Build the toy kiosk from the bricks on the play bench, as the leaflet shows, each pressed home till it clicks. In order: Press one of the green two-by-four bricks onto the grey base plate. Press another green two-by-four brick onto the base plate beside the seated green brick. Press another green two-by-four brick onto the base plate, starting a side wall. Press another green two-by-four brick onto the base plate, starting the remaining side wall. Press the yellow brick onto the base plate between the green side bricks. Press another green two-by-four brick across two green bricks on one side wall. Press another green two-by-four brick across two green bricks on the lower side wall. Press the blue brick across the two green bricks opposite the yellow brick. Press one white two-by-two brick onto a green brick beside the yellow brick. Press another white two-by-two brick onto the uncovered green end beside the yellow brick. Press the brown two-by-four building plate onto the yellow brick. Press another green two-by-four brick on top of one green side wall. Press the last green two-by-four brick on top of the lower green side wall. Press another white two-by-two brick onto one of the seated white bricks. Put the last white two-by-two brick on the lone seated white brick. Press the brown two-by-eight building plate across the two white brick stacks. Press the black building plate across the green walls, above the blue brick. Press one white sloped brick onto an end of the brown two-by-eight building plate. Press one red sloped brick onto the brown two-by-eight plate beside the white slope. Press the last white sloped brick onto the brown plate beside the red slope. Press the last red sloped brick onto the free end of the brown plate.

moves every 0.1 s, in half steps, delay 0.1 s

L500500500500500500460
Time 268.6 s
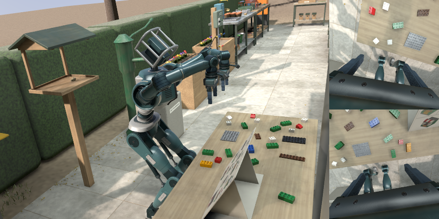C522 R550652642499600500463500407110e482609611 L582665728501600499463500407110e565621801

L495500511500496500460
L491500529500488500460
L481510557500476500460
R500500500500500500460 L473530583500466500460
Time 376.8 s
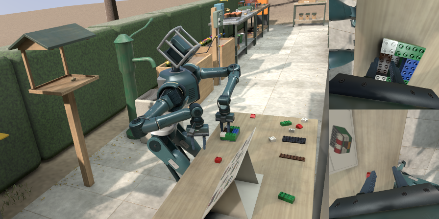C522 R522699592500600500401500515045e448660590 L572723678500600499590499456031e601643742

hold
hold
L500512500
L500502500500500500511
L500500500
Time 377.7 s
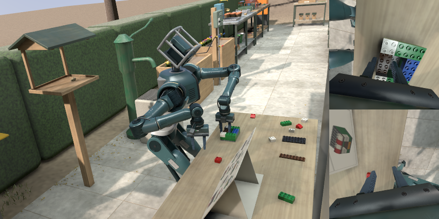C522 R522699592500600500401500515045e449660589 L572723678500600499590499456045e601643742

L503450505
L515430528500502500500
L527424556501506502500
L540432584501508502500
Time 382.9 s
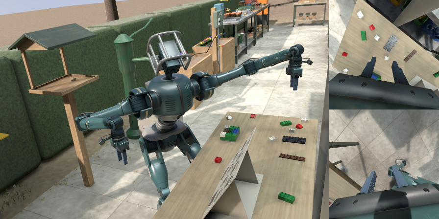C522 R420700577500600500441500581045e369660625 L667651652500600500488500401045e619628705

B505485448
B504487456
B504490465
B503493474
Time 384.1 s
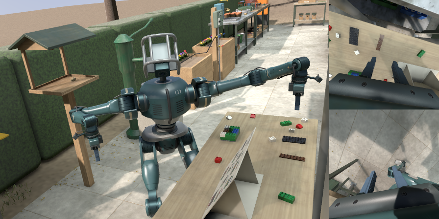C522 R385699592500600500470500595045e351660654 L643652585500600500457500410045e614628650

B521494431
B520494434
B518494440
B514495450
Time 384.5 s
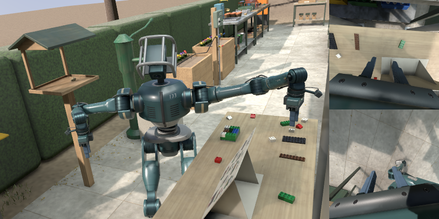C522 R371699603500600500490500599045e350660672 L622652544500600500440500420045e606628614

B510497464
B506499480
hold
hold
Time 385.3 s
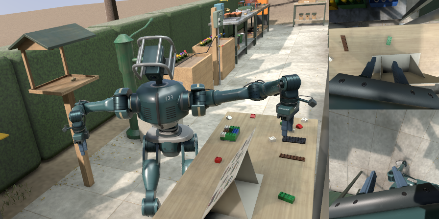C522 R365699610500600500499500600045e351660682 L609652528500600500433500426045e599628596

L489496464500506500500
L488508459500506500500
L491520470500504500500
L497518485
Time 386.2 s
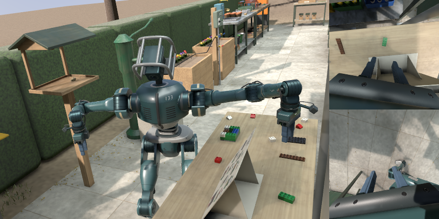C522 R365699610500600500499500600045e351660682 L607654520500600500430500429045e594627589

Le499482508
Le499480508
Le497480507
Le496478508
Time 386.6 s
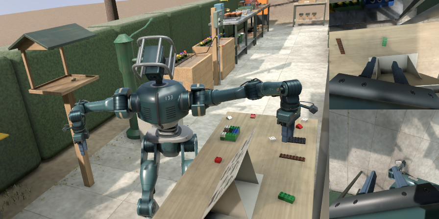C522 R365699610500600500499500600045e351660682 L607654520500600500430500429045e593624590

Le495478506
Le493480505
Le492478506
Le491476504
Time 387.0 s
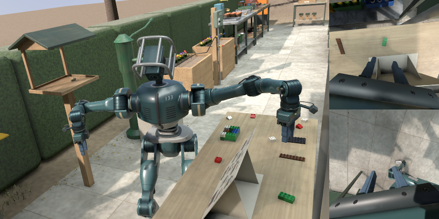C522 R365700610500600500499500600045e351660682 L607654520500600500430500429045e592619591

Le491478504
hold
hold
L500502500
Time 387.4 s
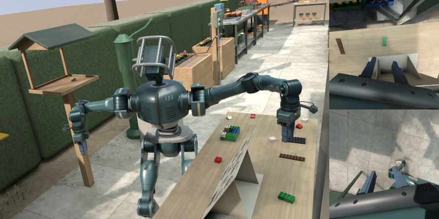C522 R365699610500600500499500600045e351660682 L607654520500600500430500429045e591615592

L500514500
L502534499e515524507
L502572499500498500500e530552508
L503606498e536572509
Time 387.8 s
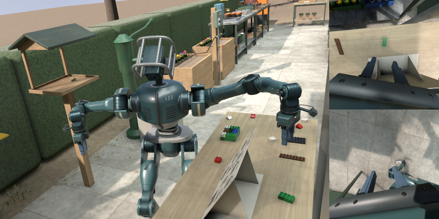C522 R365699610500600500499500600045e351660682 L607660520500600500430500429045e592617592

L503626498500498500500e531572510
L503630498500496500500e522566507
L503632498499496498500e514552502
L503630498499496498500e506540498
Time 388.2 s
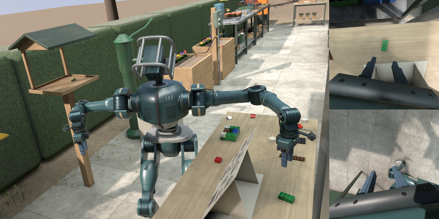C522 R365699610500600500499500600045e351660682 L607683519500600500431500428045e598632594

L500620497e499530491
L500606497498498501500
L502580499
L501554502
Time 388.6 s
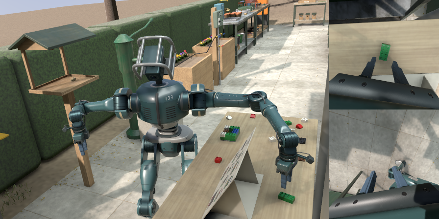C522 R365699610500600500499500600045e351660682 L608710518500600500433500426045e598640592

L500526500500500500500
hold
hold
hold
hold
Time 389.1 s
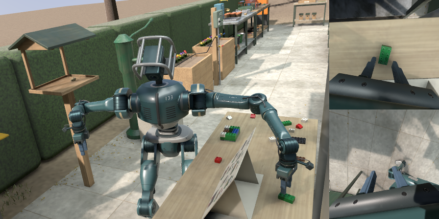C522 R365699610500600500499500600045e351660682 L608717518500600500433500426045e598642590

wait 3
L504516495
L509534491
L505544494
L502542499
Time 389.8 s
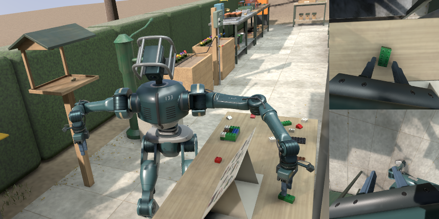C522 R365699610500600500499500600045e351660682 L609720518500600500433500426045e597644589

L500530500
L500516500500500500460
L499504498500500500460
L500500500500500500461
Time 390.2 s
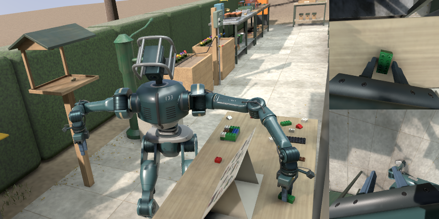C522 R365699610500600500499500600045e351660682 L609727517500600500433500426039e595647587

L500500500
hold
hold
L500470500500502500500
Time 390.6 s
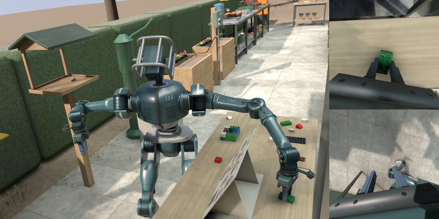C522 R365699610500600500499500600045e351660682 L609727517500600500433500426031e595647587

L500440500500510500500
L500430500500538500500
L500440500500562500500
L500460500500558500500
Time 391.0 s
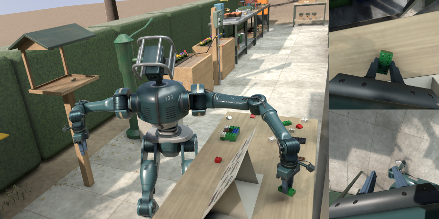C522 R365699610500600500499500600045e351660682 L609716517500600500420500440031e597643589

L500482500500542500500
L500494500501524502500
hold
L500500500500500500500
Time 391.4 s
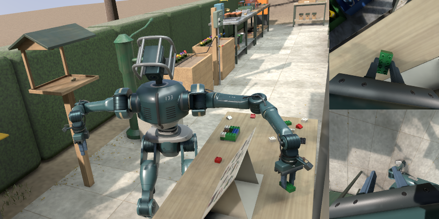C522 R365699610500600500499500600045e351660682 L609711517500600500407500464031e598642590

hold
B499500501
B493502509
L500500500 B483505524
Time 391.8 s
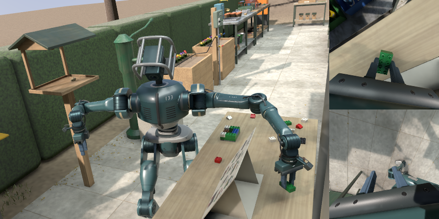C522 R365700610500600500499500600045e351660682 L609712518500600500407500463031e598642591

B471508541
B461510555
B454511563
B452511567
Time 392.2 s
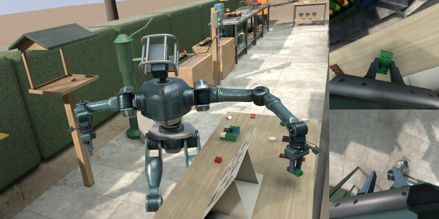C522 R377699608500600500486500599045e353660678 L632712550500600500413500451031e608642615

B453510565
B458509558
B467508547
L499500498502500499500 B478506532
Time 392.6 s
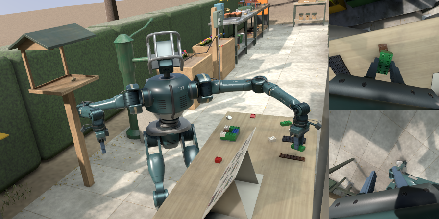C522 R394699609500600500467500595045e357660673 L654712599500600499423499436031e620642661

B490503515
B495503510
B489509520
B478516537
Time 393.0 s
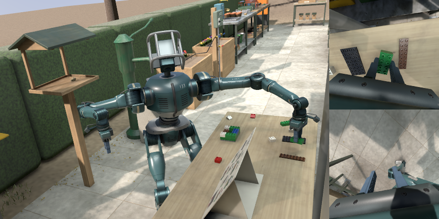C522 R399700609500600500462500593045e359660671 L659712614500600500427501432031e622642676

B468522552
B462526563
B460528567
B460527566
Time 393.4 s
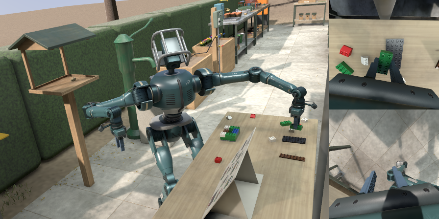C522 R419700612500600500447500585045e368660667 L676712659500600500439500420031e628642710

B464525560
B470521550
B479515536
B489507519
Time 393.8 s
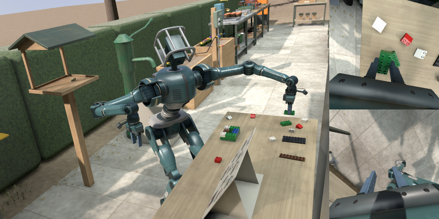C522 R440699619500600500434500575045e381660664 L685712709500600500454500411031e628642753

hold
hold
hold
hold
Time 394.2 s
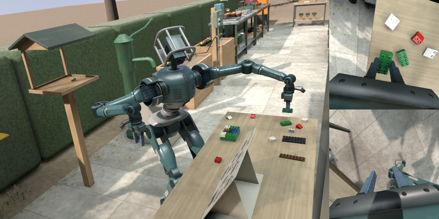C522 R441700619500600500432500574045e383660663 L684712714500600500455500411031e627642761

hold
hold
L481492491
L459484480
L430486463
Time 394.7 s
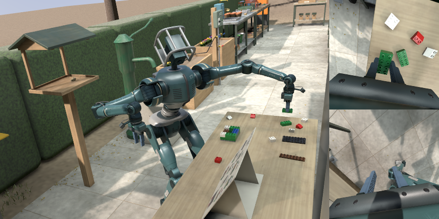C522 R441699619500600500432500574045e383660663 L684712714500600500455500410031e627642762

L407496451
L389502443
L383502441
L381502439e502490489
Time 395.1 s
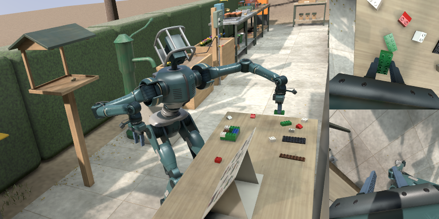C522 R441699619500600500432500574045e383660663 L664710704501600500455501411031e626641767

L381502439e504486478
L381502439e505488469
L383502441500498500500e506488457
L383502441e506484442
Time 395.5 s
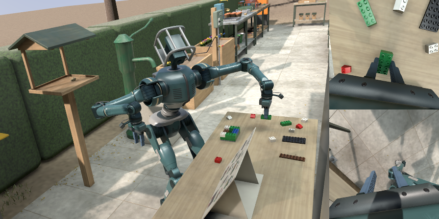C522 R441699619500600500432500574045e383660663 L638710691501600500455500411031e627639763

L381502439e504482429
L381502439
L383502441
L383502438
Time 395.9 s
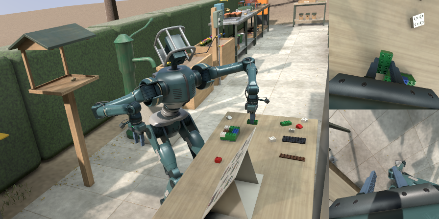C522 R441699619500600500432500574045e383660663 L613710678501600501456501410031e627635748

L384502440e481486396
L392504444e475486402
L408506452
L435514467
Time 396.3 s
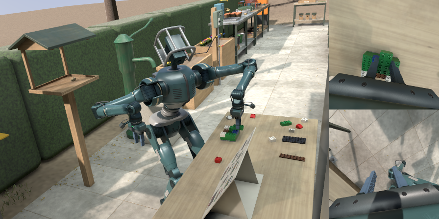C522 R441699619500600500432500574045e383660663 L588711665501600501456501410031e624632727

L463520482
L485516493
hold
hold
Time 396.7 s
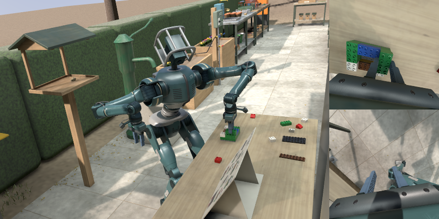C522 R441699619500600500432500574045e383660663 L578714661500600501456501410031e620634717

hold
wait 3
L498502501
L498502504
L498504504
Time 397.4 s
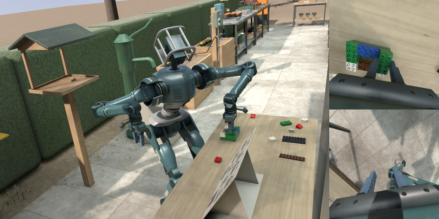C522 R441699619500600500432500574045e383660663 L578715661500600500456500410031e620634717

hold
L500504500
L500506500
L500514500
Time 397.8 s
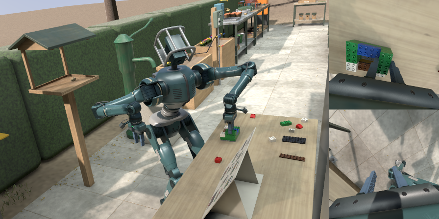C522 R441699619500600500432500574045e383660663 L578715661500600500456500410031e620634717

L500522500
L500526500
L501530502
hold
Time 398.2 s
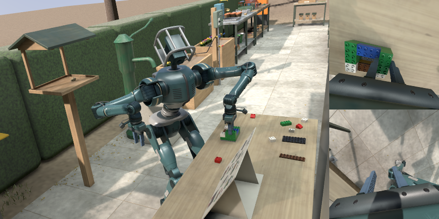C522 R441699619500600500432500574045e383660663 L578716661501600500456500410031e620635717

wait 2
L500514500
L500504500501500502511
L498502501
hold
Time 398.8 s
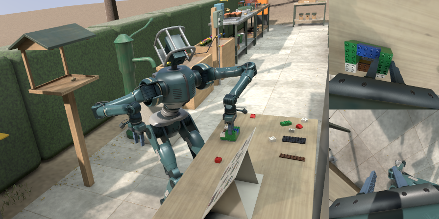C522 R441700619500600500432500574045e383660663 L578716661500600500456500410031e620635717

hold
L500502500
hold
L500494500500500500503
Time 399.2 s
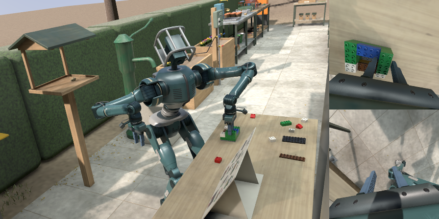C522 R441699619500600500432500574045e383660663 L577716661500600500456500410042e620635717

L503472500
L512452504500498500500
L549454517500492500500e516476550
L589470533500484500500e526484582
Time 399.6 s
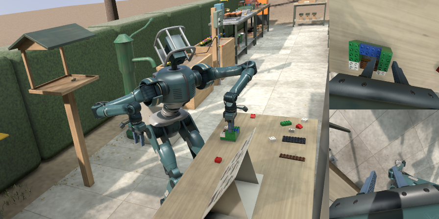C522 R441699619500600500432500574045e383660663 L579711662500600500457500410045e621633719

L616490543500480500500e528502595
L627504548500478500500e523516596
L632510552500476500500e516518592
L633512551500476500500e509516582
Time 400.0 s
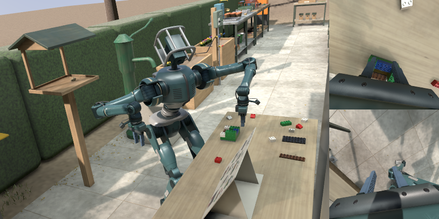C522 R441699619500600500432500574045e383660663 L602707670500600500469500405045e626633738

L632512549502478499500
L631512550502478499500
L631510550502476499500
L631510550500476497500
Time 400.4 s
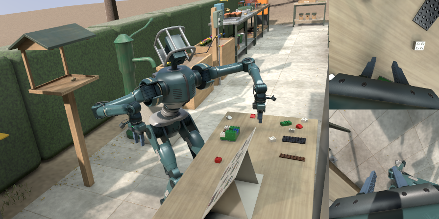C522 R441699619500600500432500574045e383660663 L630710681499600500486500401045e628637754

L631510547499478498500
L629512548500478500500e500506500
L622512544502478499500
L604512537500482497500
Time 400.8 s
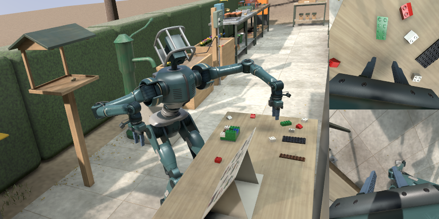C522 R441699619500600500432500574045e383660663 L659712692499600500504500400045e628640757

L572518525500488497500
L541524513499494498500
L517518503
hold
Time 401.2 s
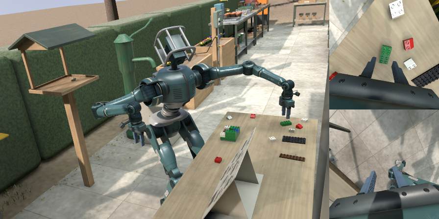C522 R441699619500600500432500574045e383660663 L676716698500600500514500401045e628643753

hold
hold
L502500499500498500500
hold
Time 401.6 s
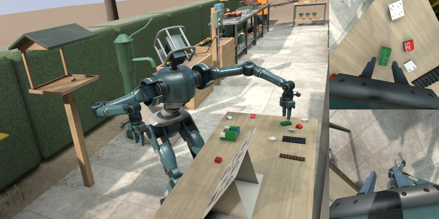C522 R441699619500600500432500574045e383660663 L676717698500600500514500401045e628643752

hold
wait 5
L499500498
hold
hold
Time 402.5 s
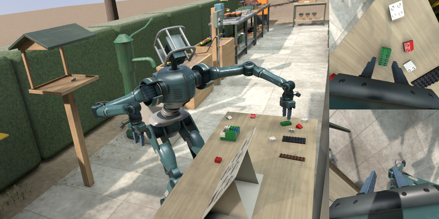C522 R441699619500600500432500574045e383660663 L676717698500600500515500401045e628643752

hold
L500520497
L499538496
L499544498
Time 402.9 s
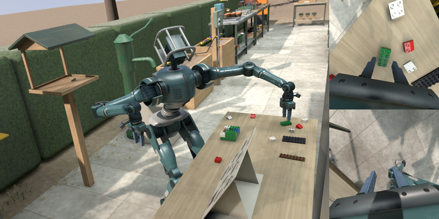C522 R441699619500600500432500574045e383660663 L676720697500600500515500401045e628644752

L500538500
L500528500
L499514498500500500460
L500504500500500500460
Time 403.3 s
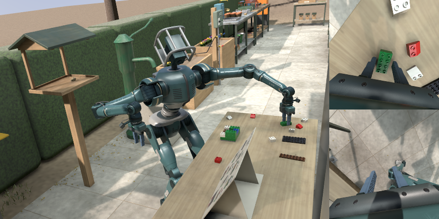C522 R441699619500600500432500574045e383660663 L676727697500600500515500401045e628647749

L500502500500500500460
L500500500500500500465
hold
hold
